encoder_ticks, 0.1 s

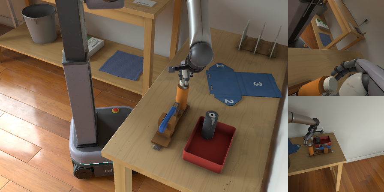R joints 106 20 -66 86 -112 99 -4, 302 -450 136, 0 0 -100, 6 100 0, 37, tips 12 14 104, 20 64 105, 5 64 105, -8 34 55. Torso joints 805. Base. Camera 37 -1233 773, 12 74 -66, 99 -13 3
3260,2277,1298,3024,771,3178,2007,37,12,14,104,20,64,105,5,64,105,-8,34,55,805,0,0,2048

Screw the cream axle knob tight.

3241,2229,1317,2972,608,3156,1775,37,12,14,105,20,64,105,5,65,105,-8,34,55,805,0,0,2048
